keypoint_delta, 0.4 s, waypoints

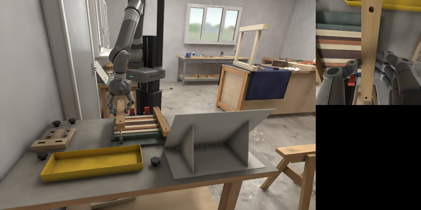R -194 364 815, -4 100 0, -98 -4 -19, 34, tips 0 -30 175, 30 27 178, 0 27 178, -30 27 178. Base. Camera 1353, 1 37 93, 100 -3 0

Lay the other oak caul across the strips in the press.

R500508500485500498514502504t500525491i500486496m500486496r500486496 B500500500
